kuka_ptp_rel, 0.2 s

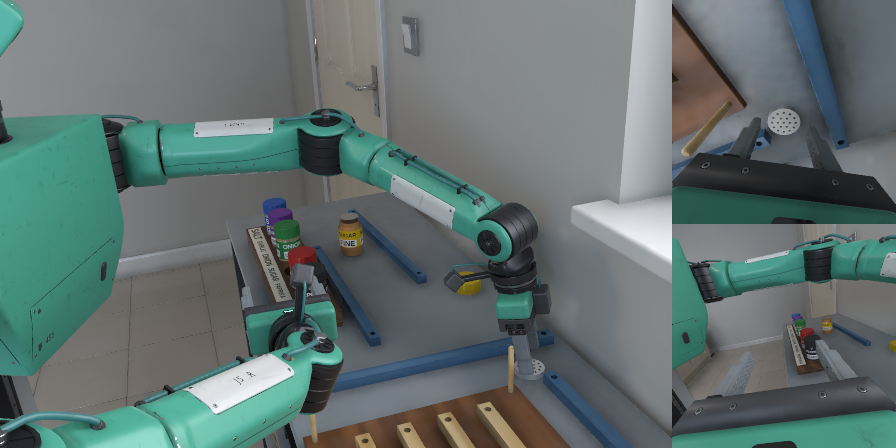R joints 88 41 -108 110 10 44 -115, 445 19 200, -37 93 -1, 93 37 0, 84. L joints 89 16 -107 55 94 -67 27, 797 126 32, 18 -3 -98, 21 98 1, 61. Torso joints 538. Base. Camera 698 -781 639, -19 91 -38, 98 17 -9

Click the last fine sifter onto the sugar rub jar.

L: PTP_REL {A1 -0.94, A2 -0.19, A3 0.01, A4 -0.48, A5 -0.49, A6 0.67, A7 -0.09}
